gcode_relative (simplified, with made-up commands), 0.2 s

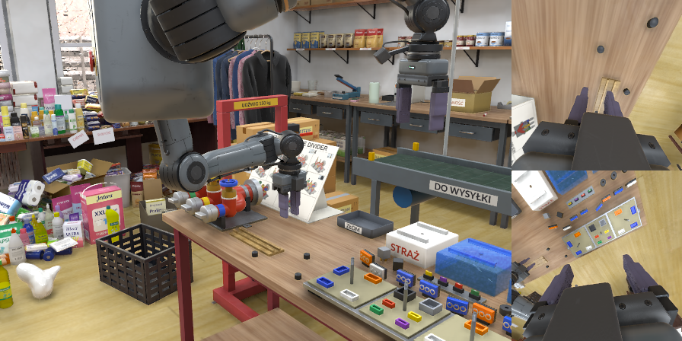R 529 -78 453, 0 0 -100, 0 -100 0, 94. L 427 351 126, 0 0 -100, -95 -31 0, 32. Base. Camera -109 -877 606, 32 91 -25, 94 -34 -2

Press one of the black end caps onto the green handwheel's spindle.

T2 G91 G1 X15.7 Y-40.8 Z-23.7 A0.2 B0.2 C-5.3 S32.2
